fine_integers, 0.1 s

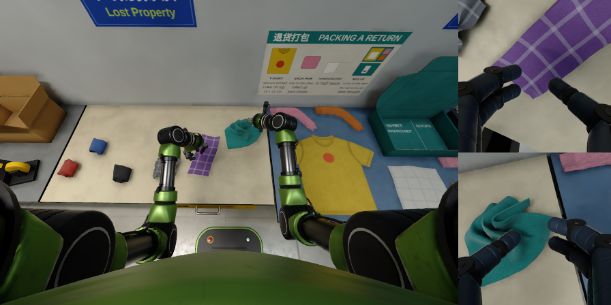R 654 -150 970, 61 -8 -79, -13 -99 0, 28, tips 0 -24 145, 12 22 146, -12 22 146. L 503 157 910, 5 3 -100, 49 -87 0, 28, tips 0 23 145, 12 -22 147, -12 -22 146. Base. Head 0 62. Camera 96 2 1695, 47 0 -88, 0 -100 0
65382,-14977,96978,29288,-1958,10032,2847,0,-2364,14520,1151,2196,14616,-1152,2191,14616,50257,15686,90995,-30250,-7868,-788,2825,0,2328,14534,1152,-2212,14690,-1152,-2201,14634,0,0,0,4,10836

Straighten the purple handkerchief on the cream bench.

65462,-15104,96898,29295,-1944,10028,2840,0,-2399,14523,1151,2264,14600,-1151,2242,14603,50312,15562,90966,-30221,-7865,-774,2859,0,2336,14530,1152,-2318,14613,-1151,-2212,14628,1188,-4573,-1,28,10831
